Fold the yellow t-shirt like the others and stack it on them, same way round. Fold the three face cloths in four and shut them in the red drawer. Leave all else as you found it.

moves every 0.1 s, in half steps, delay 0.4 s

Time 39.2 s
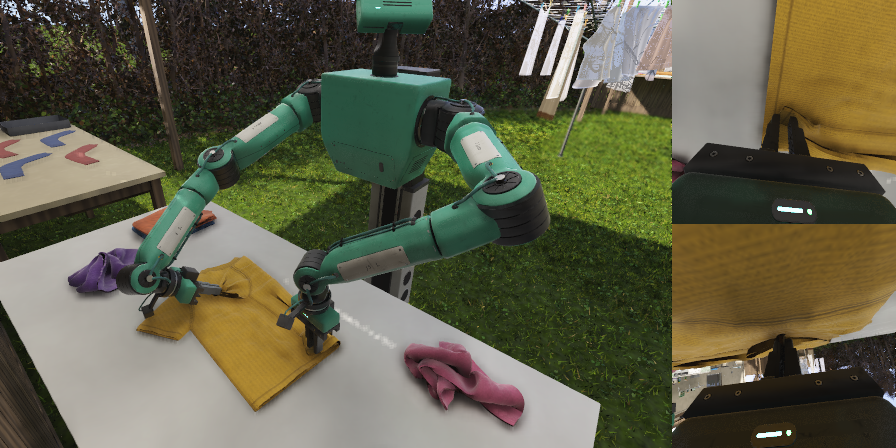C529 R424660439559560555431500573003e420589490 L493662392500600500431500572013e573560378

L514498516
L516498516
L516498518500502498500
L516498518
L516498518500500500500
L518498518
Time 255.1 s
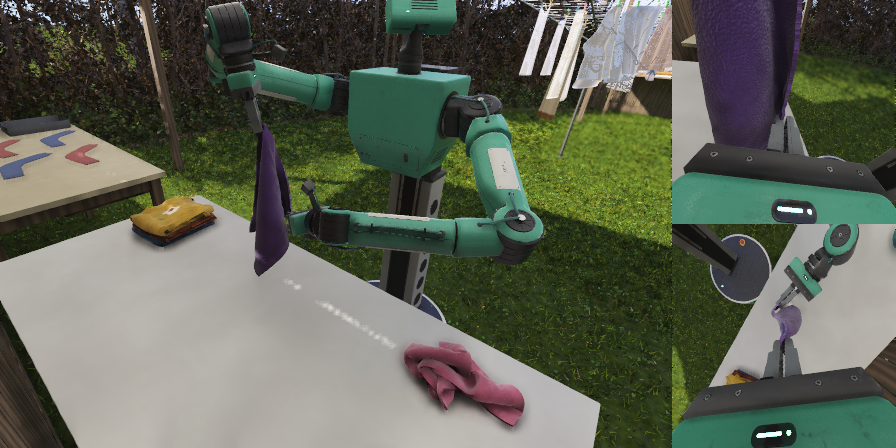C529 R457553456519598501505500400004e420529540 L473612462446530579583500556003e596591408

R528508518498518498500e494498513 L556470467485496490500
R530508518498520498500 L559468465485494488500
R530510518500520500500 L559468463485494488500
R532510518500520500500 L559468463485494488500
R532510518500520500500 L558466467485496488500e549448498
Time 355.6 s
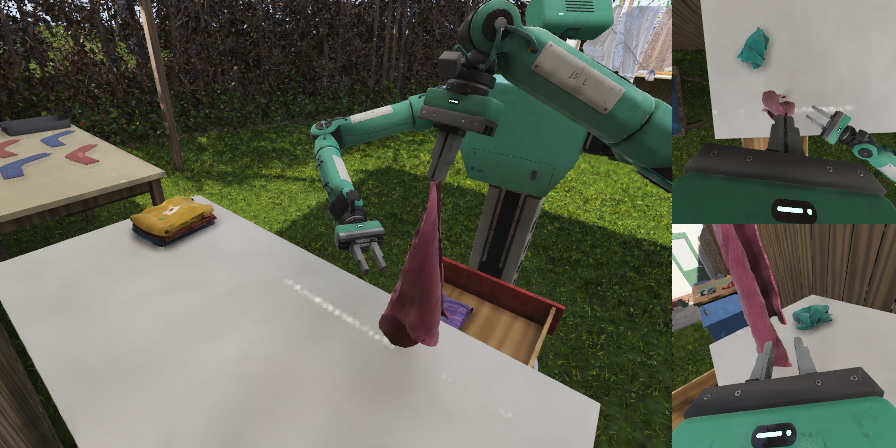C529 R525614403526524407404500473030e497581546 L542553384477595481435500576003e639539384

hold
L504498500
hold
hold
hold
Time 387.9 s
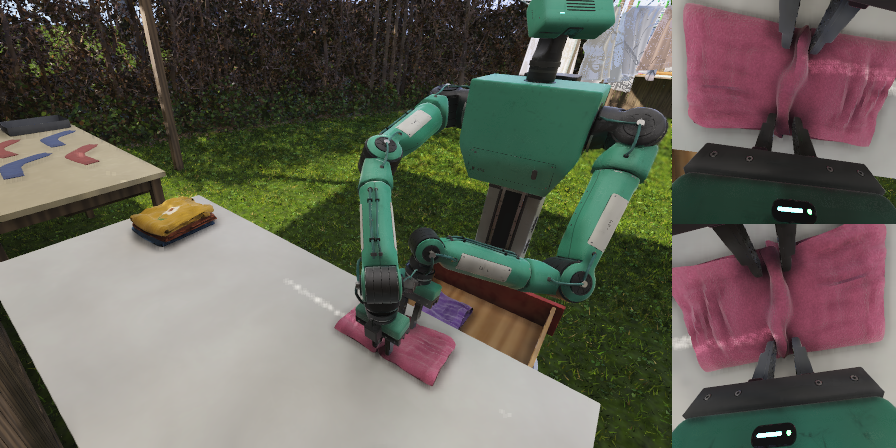C529 R532662393512598514577500436018e532574472 L549663414488598486423500564018e646631423

R502506502500500500494 L502506502500500500493
L500504502500500498494
L500506502500500498494
L502506502500500500494
hold
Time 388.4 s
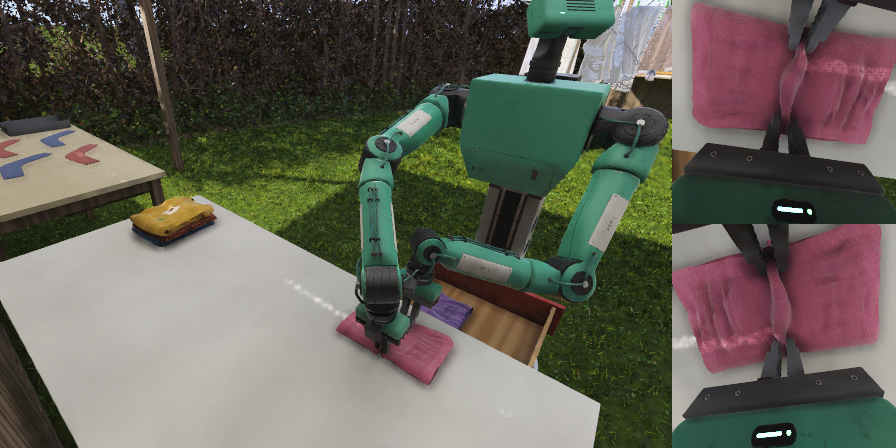C529 R532662393512598514577500436009e532574472 L549663414487598485423500564013e647631423

hold
R502504504
hold
hold
R502490502 L502488500
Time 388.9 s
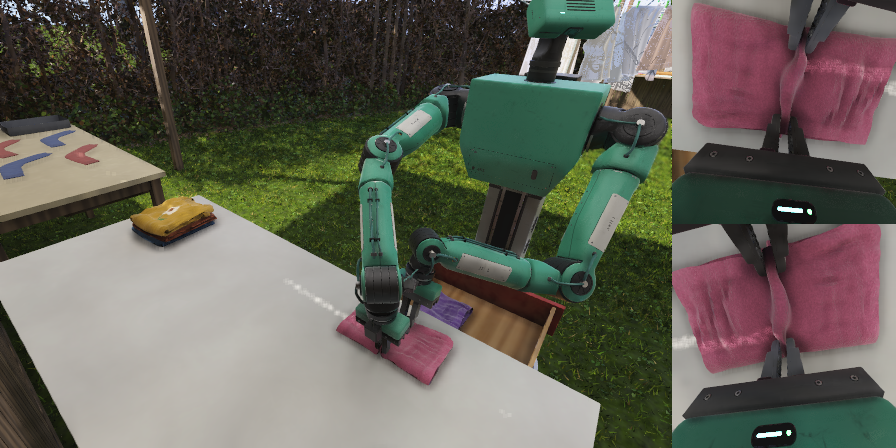C529 R532662393512598514577500436009e532574472 L549663414488598485423500564012e646631423

R502472502 L502472500
R502454504 L500454502
R502438504 L502440502
R502432504 L504434502
R502432504502500498500 L504432500500502500500
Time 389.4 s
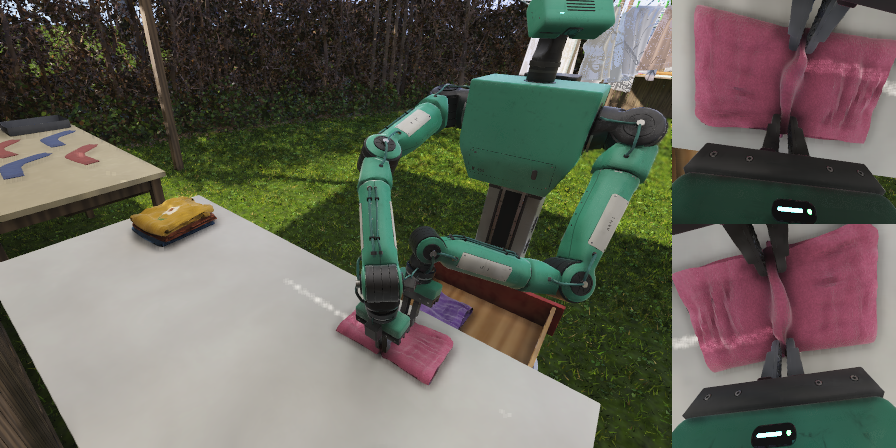C529 R532661393512598514577500436008e532573472 L549661414488598486423500564012e646631422

R503432504502504498500e492464503 L506432501500504500500
R505432505500508500500e489456505 L510432499500508498500
R505430505500510500500 L512430499500510500500
R505432507500510500500 L512432499500510500500e492466467
R513438510500512500500 L516438500500512500500e501454442
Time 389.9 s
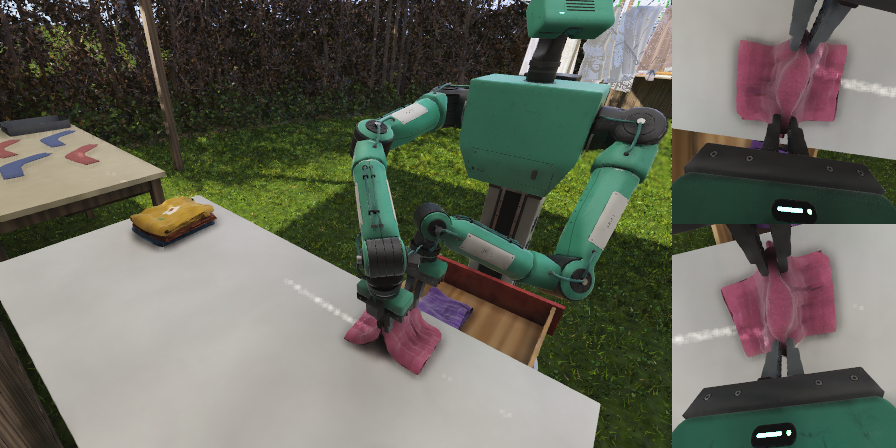C529 R532644393513598515576500435008e526564475 L550645414488598486424500565012e643627420

R517446510500518500500 L523444497500516500500e513448429
R525462513502524500500 L533460494500522500500e528456433
R530478516502528500500 L541476493502528500500e541466441
R532488518500532500500 L545484491502530500500e549470445
R532488518500532500500 L547488492500530500500e551468448
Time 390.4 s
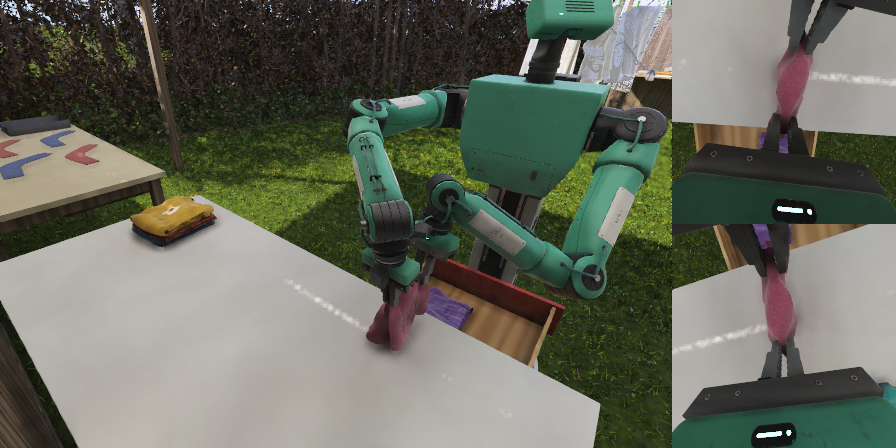C529 R534626395514598513569500428008e522552479 L553627413486598487431500572012e641620411

R532488518500530500500 L545488491500532498500e550466450
R532488518500530500500 L545488491500532498500e550464452
R532488518500532500500 L545490491500530500500e554462454
R534490518500532498500 L545490493502530500500e555460458
R540492519500530498500 L545490493502532500500e555460462
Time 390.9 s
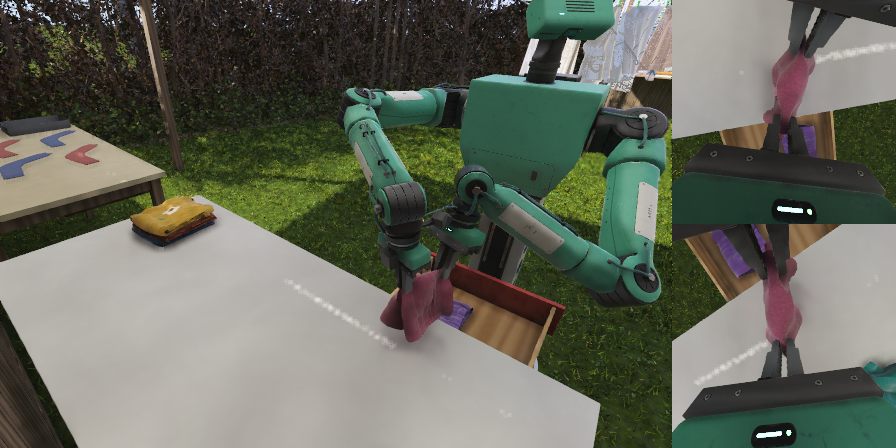C529 R543621399517598509544500410008e517545484 L566621410483598491456500590012e655608392

R542496519500530500500 L545494493500532500500e554462466
R544496519500532500500 L545496491500530500500e551474476
R546496520500532500500 L545498491500530500500
R546498522500530500500 L545498491500530500500
R546498522500530500500e504484498 L545498491500530500500
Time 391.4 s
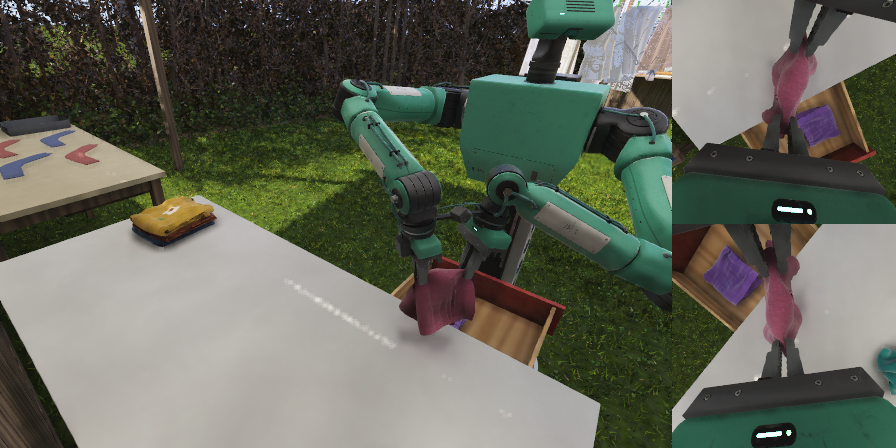C529 R552619403519598504519500402008e515542488 L577619408481598497481500598012e667599382

R546498520500532500500e506480497 L545500491500532498500
R546500520502532500500e506484497 L547500492500532498500
R548502522502532500500e509486493 L545502493500530500500
R550504522500530500500e511486491 L541506497500530500500
R550508522500530500500e513484490 L540508499500530500500
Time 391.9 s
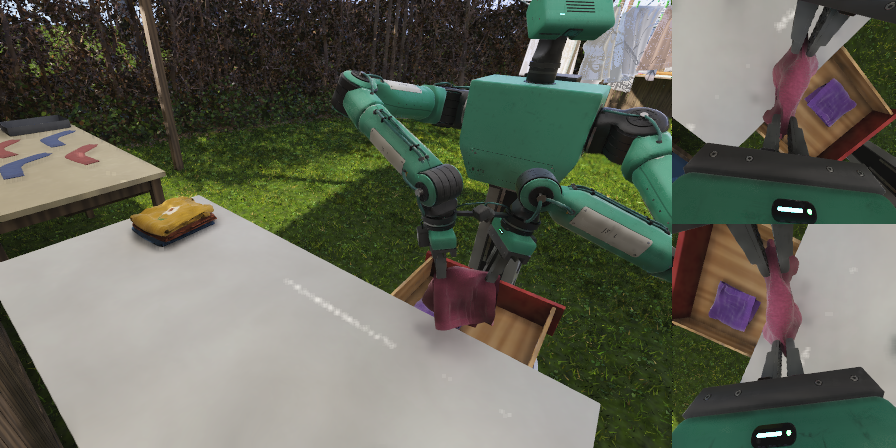C529 R566619409519598497486500401008e515536489 L590619405481598503514500599012e685594377

R552510522500532500500e516484486 L538508499500530500500
R551510524500532500500e518484484 L538510499500532500500
R549510524500532498500e520484482 L538512499500532498500
R548516522500530498500 L536514498498530498500
R542524521500528500500 L532522500498528500500
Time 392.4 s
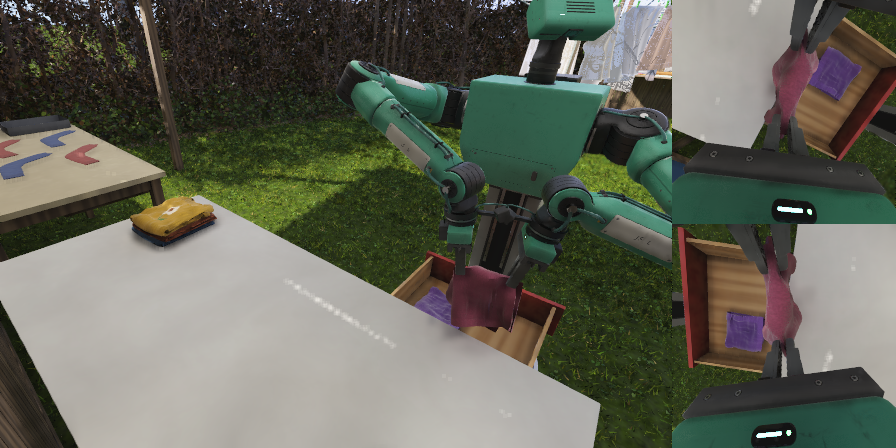C529 R578621414517598493460500408008e517531488 L601621403483598508539500592011e696593377

R528540516498518502500 L522540503498518502500
R515554512496506503500 L514556504496506503500
R507562509496500503500e517522476 L505564505494500503500
R501566506493500505500e519524474 L502564504493500505500e518534520
R498564504486502512500e524522471 L502562502487500510500e525534523
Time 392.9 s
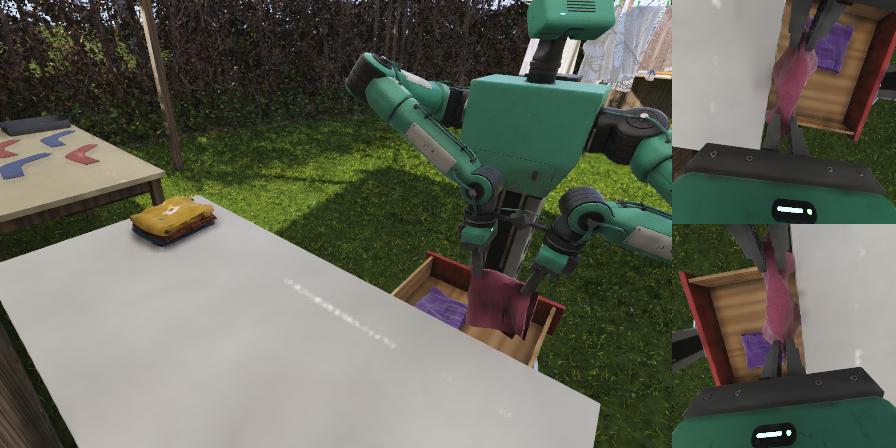C529 R591628419514598488436499423008e524527481 L611628402485598512564500577011e708592378

R498560502480500518500e515534476 L500560500478500517500
R498558502476500519500e506556481 L498558498475500521500
R496556502476500519500e506562483 L496556498475500521500
R494552499478500519500e515556480 L496552498478500517500
R494544497480502518500 L498544498480498516500
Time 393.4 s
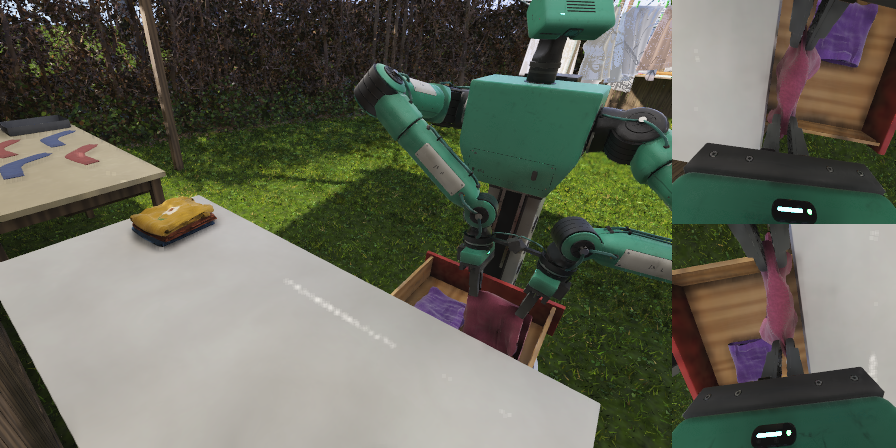C529 R592644419507598479437488424008e529532475 L612644403479598504564511576011e713599382

R496534500482500514500e503552492 L500534498482498514500
R498526502487500510500e496550500 L500524500487500510500
L500512502491500505500
R496502502498500504500 L500504500
R496498502498500502500 L500498500
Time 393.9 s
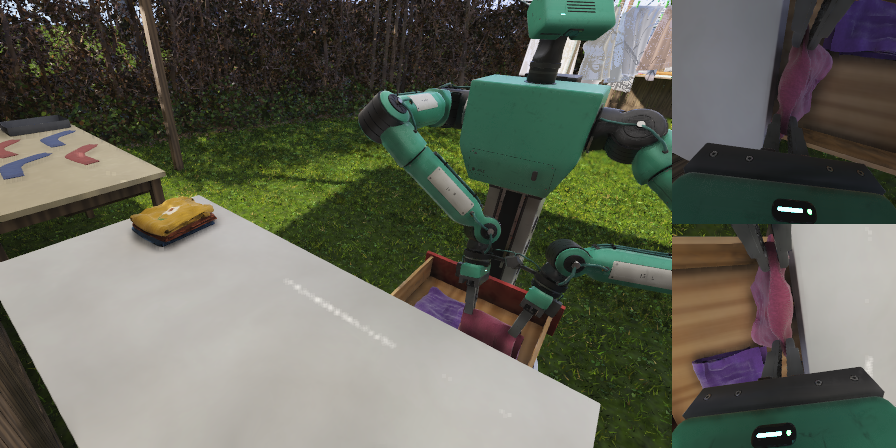C529 R592660419491591459441462429008e532549470 L611659402461591483559538571011e723606390

hold
hold
hold
hold
hold
